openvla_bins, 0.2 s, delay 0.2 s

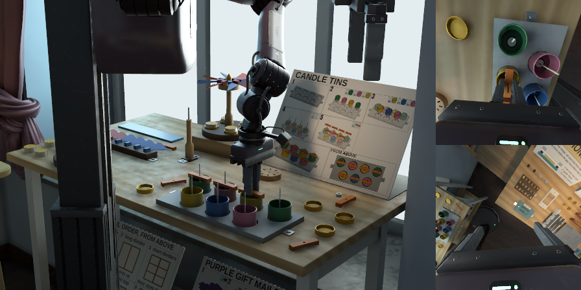R 197 -113 899, 0 95 31, -2 31 -95, 110. L 82 106 1618, 0 95 31, -66 23 -72, 16. Base. Camera 665, 0 -95 -31

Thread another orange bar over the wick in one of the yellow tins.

128 128 128 128 128 128 255 128 128 128 128 128 128 71 128 128 128
